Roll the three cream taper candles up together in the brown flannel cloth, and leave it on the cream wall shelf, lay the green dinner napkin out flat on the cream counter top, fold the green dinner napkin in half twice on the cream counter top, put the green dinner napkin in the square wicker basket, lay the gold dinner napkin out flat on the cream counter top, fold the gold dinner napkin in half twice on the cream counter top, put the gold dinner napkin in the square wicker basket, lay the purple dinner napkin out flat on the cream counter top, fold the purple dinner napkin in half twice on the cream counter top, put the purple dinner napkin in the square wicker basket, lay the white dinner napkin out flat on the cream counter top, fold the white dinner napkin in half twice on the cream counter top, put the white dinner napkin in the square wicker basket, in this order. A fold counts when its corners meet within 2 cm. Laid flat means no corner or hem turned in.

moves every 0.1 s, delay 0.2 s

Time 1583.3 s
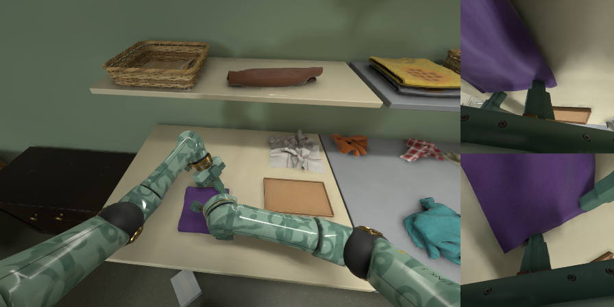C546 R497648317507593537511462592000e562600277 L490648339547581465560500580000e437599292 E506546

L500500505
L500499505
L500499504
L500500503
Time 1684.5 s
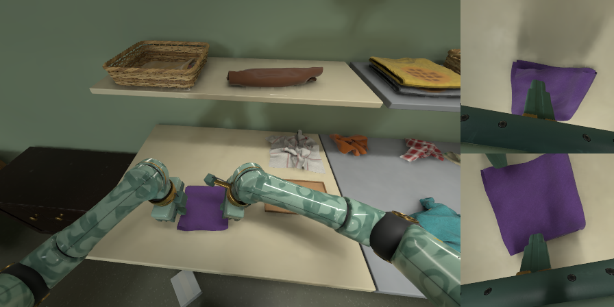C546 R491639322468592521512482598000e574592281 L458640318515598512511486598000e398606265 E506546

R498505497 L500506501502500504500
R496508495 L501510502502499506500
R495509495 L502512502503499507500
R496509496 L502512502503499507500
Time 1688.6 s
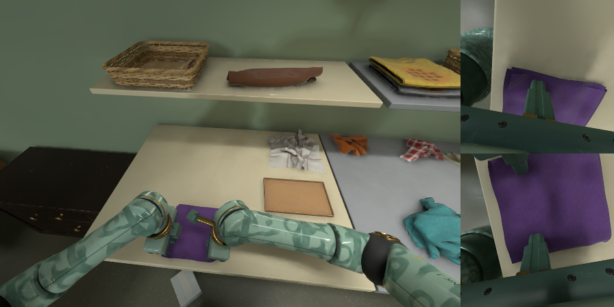C546 R481648298466593512512492599000e569601274 L451649300501600508512492599000e393607254 E506546

L499503498499500501500
hold
hold
R500497499 L500499499
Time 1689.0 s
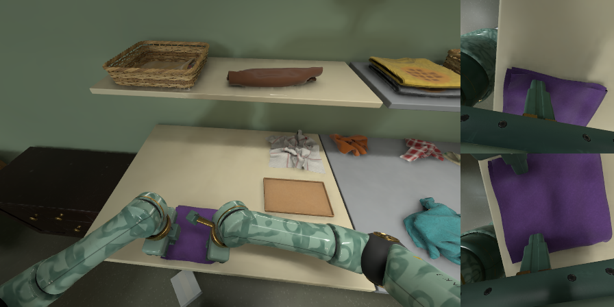C546 R481648297466594511512493599000e569601274 L451649299501600508512492599000e392606254 E506546

R500493499 L500494499
R500487501 L500487499
R501483500 L500483499e498497505
R500485500 L500485500
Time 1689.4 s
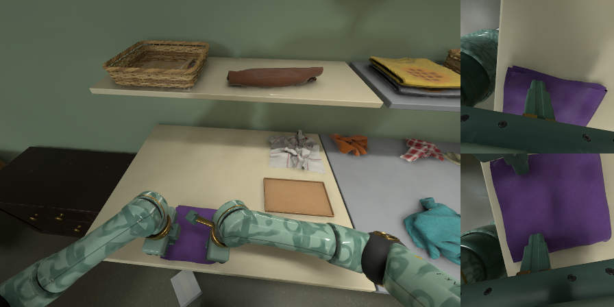C546 R481647297466594511512493599000e569601274 L451648298500600507512493599000e393606255 E506546

R500489500 L500489500
R500494500 L500494500
hold
hold
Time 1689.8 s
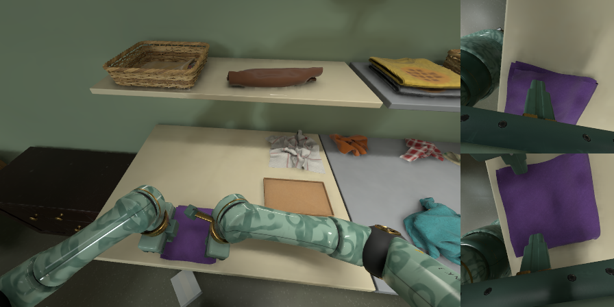C546 R481641297466594511512493599000e569598277 L451642299500600507512493599000e392605258 E506546

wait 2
R500500500 L500500500
R500500501 L500500501 B498500500
R500500503 L501500503 B497500500
R500499503 L501499504 B496500500
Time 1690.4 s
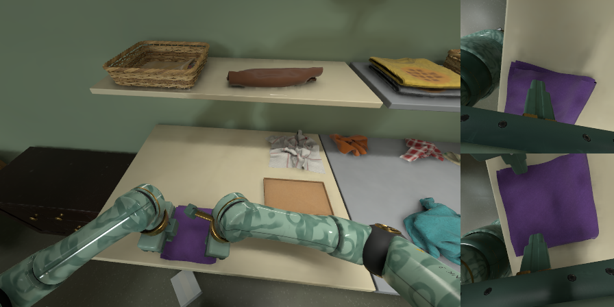C546 R481641297466594511512493599000e569598277 L451642299500600507512493599000e392605258 E506546

R501500505 L501499505 B495500500
R501500506 L500500506 B494500500
R501499507 L501500507 B492500500
R501499508 L501499508 B491500500
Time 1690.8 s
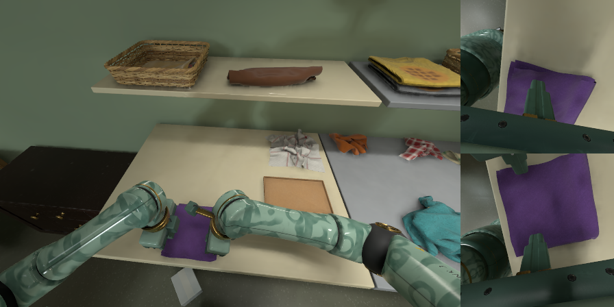C546 R481641299466594510512493599000e569598278 L451641301500600507512493599000e392605260 E506546

R501500509 L501499508 B491500500
R501500511 L501500510 B490500500
R501500511 L502500511 B488500500
R501500511 L501499512 B487500500
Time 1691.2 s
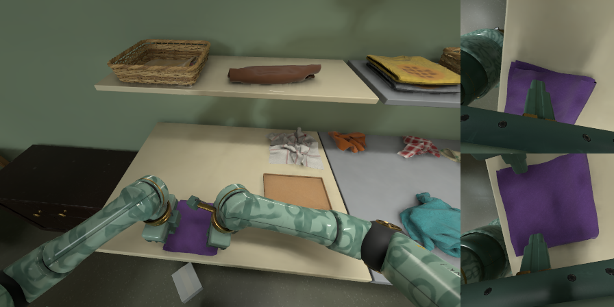C546 R482641303466594511512493599000e569597279 L452642305500600507512493599000e394605262 E506546

R501499512 L501499512e507503505 B487500500
R501499514 L502500514 B486500500
R502500515 L502500514 B485500500
R502500514 L501499514 B485500500
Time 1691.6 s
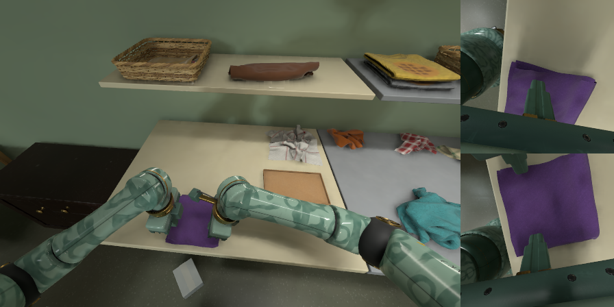C546 R482640308466594510512493599000e569596280 L453642310500600507512493599000e396605265 E506546

R502500514 L502499515 B485500500
R501500516 L502499516 B484500500
R501499517 L501499516 B483500500
R502499516 L501499516 B483500500
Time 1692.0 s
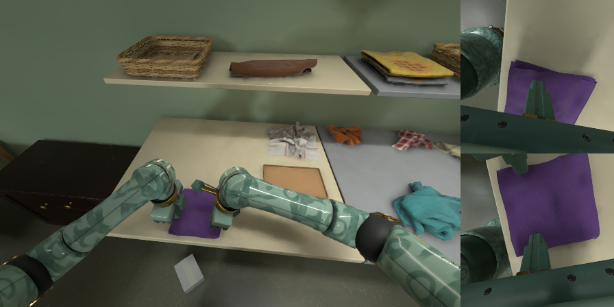C546 R483641315466594510512493599000e568594282 L453641317500600507512493599000e399605269 E506546

R502499515 L502499516 B483500500
R502500516 L503500517e510501507 B483500500
R502500517 L502500516e510502507 B483500500
R502499517 L502499516e509500508 B483500501
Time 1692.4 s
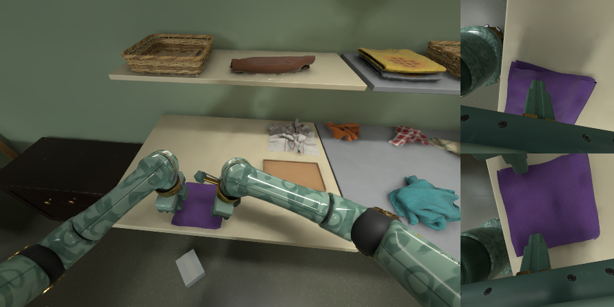C546 R484640322466594510512493599000e566592284 L454641324500600507511493599000e402604274 E506546

R501499516 L502499516 B483500501
R501500516 L502499516 B483500500
R502500516 L501499516 B483500500
R502499515 L501499515 B484500500
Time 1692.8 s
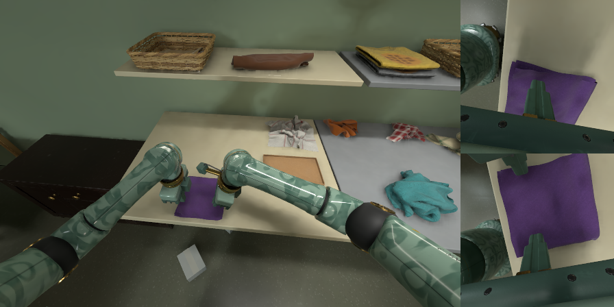C546 R485641329466594510512493599000e564590286 L455642331500600507511493599000e407604277 E506546

R501499515 L502499515 B485500500
R501500514500500499500 L502500514 B485500500
R502500514 L502500514 B485500500
R502499513 L501499513 B486500500
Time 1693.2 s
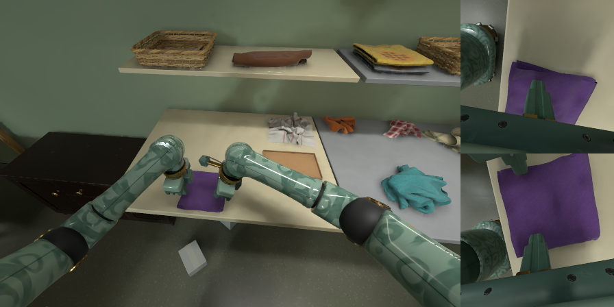C546 R485640336466594510512493599000e562589287 L456641338500600507511493599000e410603281 E506546

R501499512 L501498512 B487500500
R501500512 L502500511 B488500500
R501500511 L502500511 B489500500
R501499509 L501499510 B490500500
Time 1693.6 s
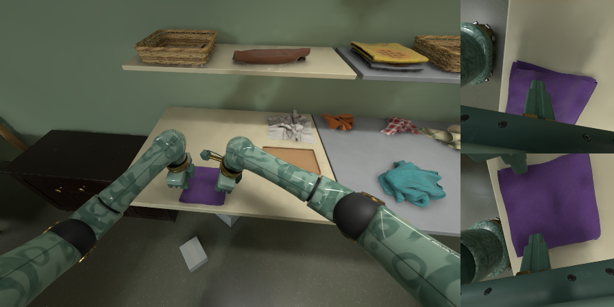C546 R486641342467594510512493599000e559587289 L456642343500600507511493599000e413602285 E506546

R501499508 L501499508 B491500500
R501499508 L501499507 B492500500
R500499507 L501500507 B493500500
R500500506 L501500506e505501502 B494500500
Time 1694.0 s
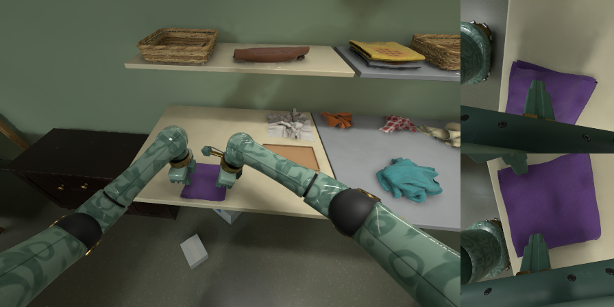C546 R487641346467594510512493599000e556585290 L457641348500600507511493599000e415600287 E506546

R501500504 L500499504e504501501 B495500500
R501500503 L500499503 B496500500
R500499502 B497500500
R500500501 L500500501
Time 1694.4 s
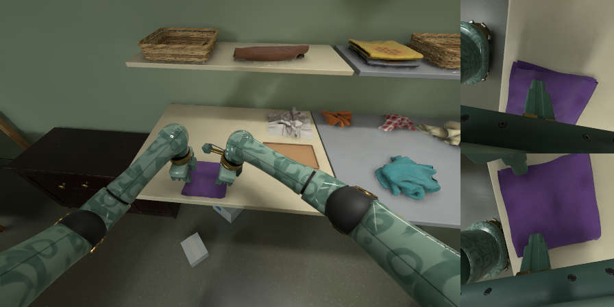C546 R487640348467594510512493599000e554584290 L457641350500600507511493599000e417600288 E506546

hold
hold
hold
hold
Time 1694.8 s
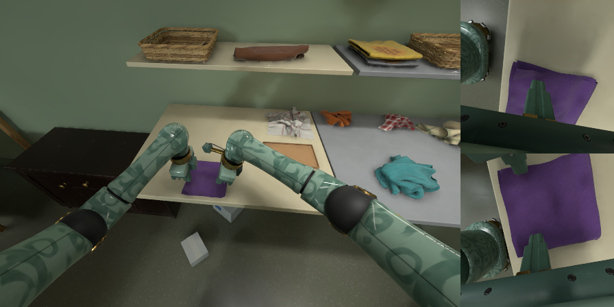C546 R487641349467594510512493599000e554584290 L457641351500600507511493599000e417600288 E506546

R500500497500500500521 L499500497500500500521
R500500495501500500540 L499500495501500500540
R500500492501500500530 L498500492501500500536
R500500489501500500524 L497500489501500500526
R499500486501500500500 L497501487
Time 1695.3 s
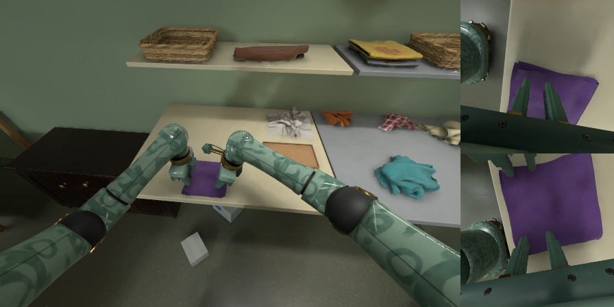C546 R487641348467594511512492599040e555584290 L457642350500600507511493599037e417600287 E506546

R499501485501500500521 L497502486501500499522
R499501485501500500500 L497503485501500499500
R499502486502500500513 L497502486502500500512
R499504487505500500500 L498504487505500500500
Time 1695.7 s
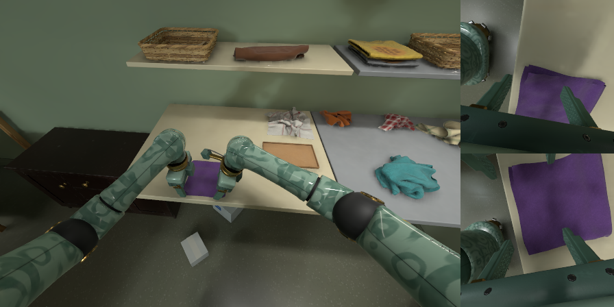C546 R487641343467594513512491599085e559587288 L456642344501600509511491599085e413602283 E506546

R499505488508500499512 L499506489508500499513
R499507491511500499500 L499507491511500498500
R499508494513500499500 L499508494513500499500
R500510497514500499500 L500509498514500499500
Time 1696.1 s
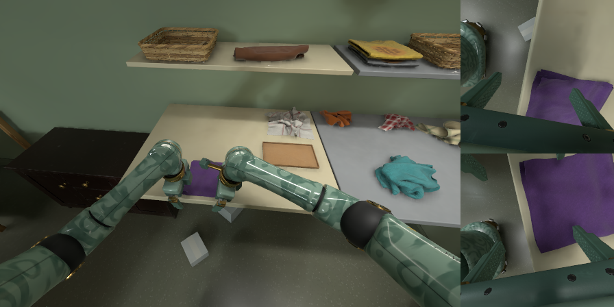C546 R486643337468593520512483598110e563590285 L455644339502599517511483598110e408605276 E506546

R500509501515500499500 L500509501515500499500
R500509503515500499500 L500509503515500498500
R500509503515500498500 L500509503516500498500
R500509503516500498500 L500509503516500498500
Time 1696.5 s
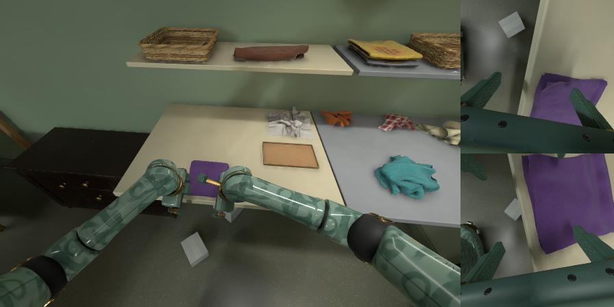C546 R486647336470587538511463592110e565595280 L455648338504593536511463592110e403608267 E506546

R500509503515500499500 L500510503515500498500
R501510503514500499500 L500510504514500499500
R501511505512500499500 L501511504512500499500
R501511505511500499500 L501511505511500499500
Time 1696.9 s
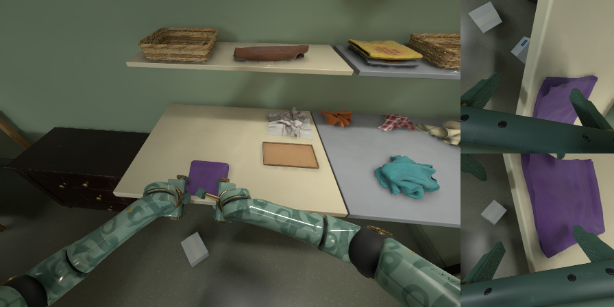C546 R486651338472577557510443582110e566600276 L455652340507582556509443582110e399609259 E506546

R500509505510500499500 L500510505510500499500
R500509503507500500500 L500509503507500499500
R501508502504500500500 L500508502504500499500
R501507501502500500500 L500507501502500500500
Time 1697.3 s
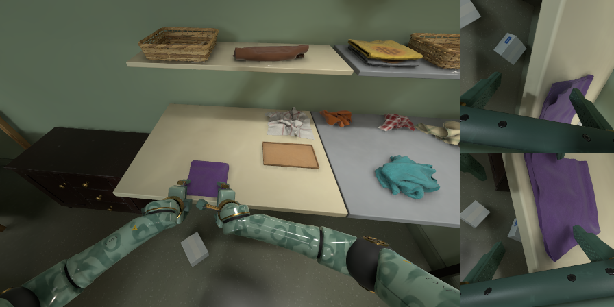C546 R486656340474567569508430571110e564603272 L455657342508572569509430571110e398610254 E506546

R500505501502500500500 L500505501502500500500
L500503500
hold
R500501500
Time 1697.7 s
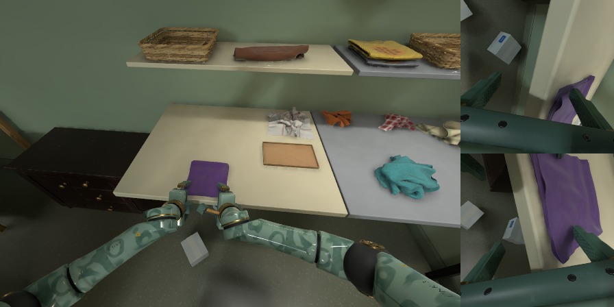C546 R486658341473564572508427568110e563605271 L455659343509568573508427568110e399611253 E506546

hold
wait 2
R500501500500501500500 L500502500500500500500
R500502498502501499500 L500502498502500500500
R500502496504500499500 L499503496503499500500
